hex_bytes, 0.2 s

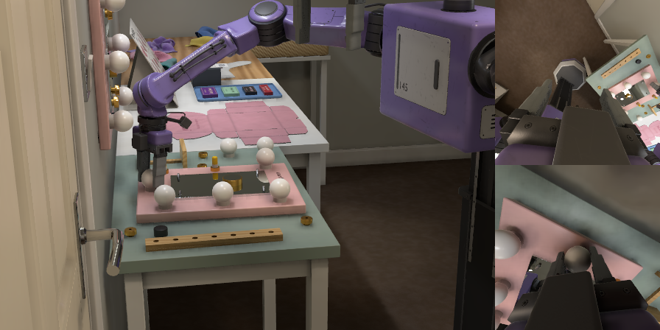R -241 608 1777, -8 100 -5, -70 -1 72, 47. L 127 207 1298, -1 100 0, -73 -1 68, 94. Base. Camera 662, -1 31 95, 100 2 0

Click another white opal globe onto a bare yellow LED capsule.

8008008008008008009DD82783680080D7F7800000800800800
